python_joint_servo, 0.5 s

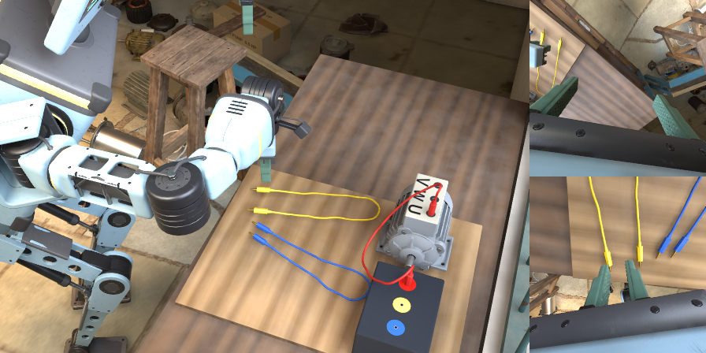R joints 136 38 -96 102 95 -90 -110, 537 -180 99, 4 -4 -100, -12 -99 3, 23. L joints 160 15 -91 73 -60 107 -118, 517 67 346, 0 0 -100, 0 100 0, 110. Torso joints 267. Base. Camera 437 -1160 1096, 7 69 -72, 99 -10 0
right.servo_j([2.367, 0.663, -1.669, 1.775, 1.658, -1.568, -1.921])
right.gripper.move(0.023)
left.servo_j([2.795, 0.265, -1.583, 1.269, -1.043, 1.870, -2.059])
left.gripper.move(0.110)
torso.move(0.267)
base.move(0.000, 0.000, 0.000)

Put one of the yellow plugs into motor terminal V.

right.servo_j([2.328, 0.639, -1.680, 1.754, 1.686, -1.538, -1.939])
left.servo_j([2.797, 0.264, -1.581, 1.266, -1.042, 1.873, -2.060])
torso.move(0.265)
